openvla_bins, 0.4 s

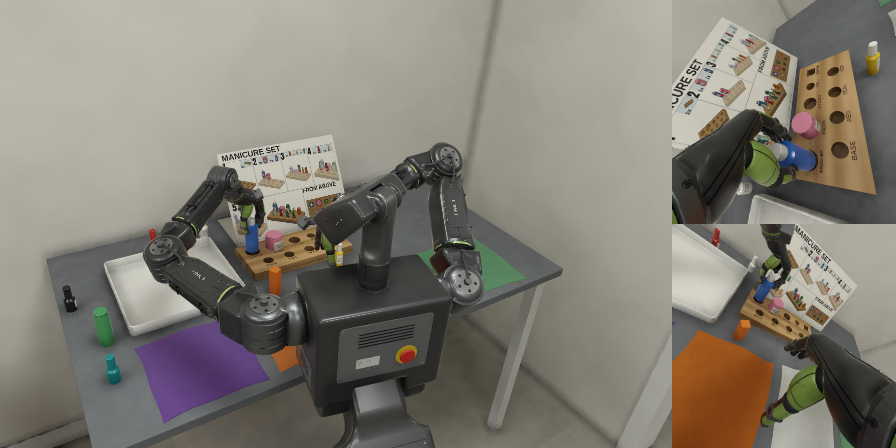R -25 87 1373, -4 86 51, -31 -50 81, 96, tips 15 -12 123, 21 106 124, 4 106 125, -13 107 122, -28 104 102. L -252 8 1612, -6 86 50, -47 42 -78, 35, tips 15 -19 124, 24 -69 125, 6 -70 126, -10 -43 56, -22 -42 51. Base. Camera 967, 5 -86 -51

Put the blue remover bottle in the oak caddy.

128 128 128 128 128 128 255 128 128 128 128 128 128 128 128 128 128 128 128 128 128 128 130 130 128 133 126 131 54 128 128 128 128 128 128 128 128 128 128 128 128 128 128 128 128 128 128
